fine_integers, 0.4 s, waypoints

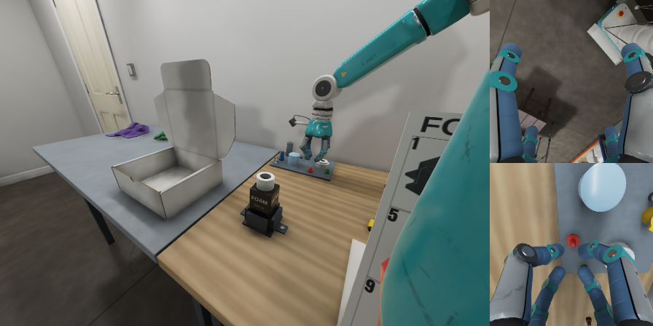R 333 -602 70, 1 0 -100, -56 -83 -1, 27, tips 0 -20 123, 19 0 123, 0 20 123, -20 0 123. L 358 328 378, 0 0 -100, 0 -100 0, 126, tips 0 73 123, 73 0 123, 0 -73 123, -73 0 123. Base. Head -46 26. Camera 140 -66 293, 63 -65 -43, -72 -70 0
33309,-60177,7012,-29970,9201,-65,2651,0,-2029,12321,1914,0,12301,0,1962,12312,-1955,0,12296,35769,32768,37841,31400,-11,-21,12610,0,7272,12312,7278,0,12309,0,-7278,12309,-7279,0,12308,0,0,0,-7978,4474

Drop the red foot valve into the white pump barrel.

33485,-60369,4530,-29968,9204,-78,2645,0,-1821,12318,1731,0,12308,0,1769,12311,-1772,0,12302,35789,32730,37844,31399,-14,-22,12610,0,7273,12311,7279,0,12309,0,-7278,12309,-7280,0,12308,16,1,4,-7969,4476
